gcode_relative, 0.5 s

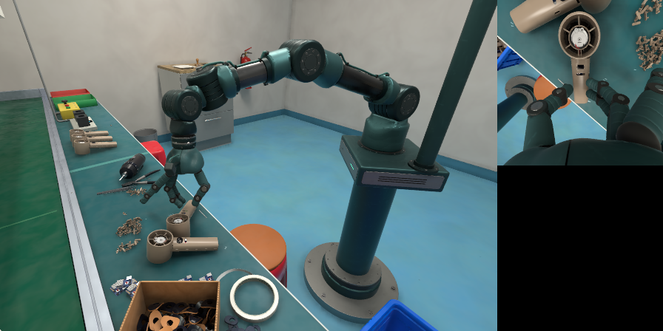R 664 470 54, -1 18 -98, 100 5 -1, 21, tips 0 -21 144, 35 103 129, 12 17 146, -12 18 146, -35 103 129. Camera 438 993 446, 11 -88 -46, -99 -13 1

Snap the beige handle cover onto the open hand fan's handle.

G91 G1 X0.1 Y2.1 Z-8.8 A0.0 B0.0 C0.0 S12.6
M100 (thumb) 0.0 2.9 0.6
M100 (index) 0.0 -0.4 0.8
M100 (middle) 0.0 -3.3 0.4
M100 (ring) 0.0 -3.3 0.4
M100 (little) 0.0 -0.4 0.8
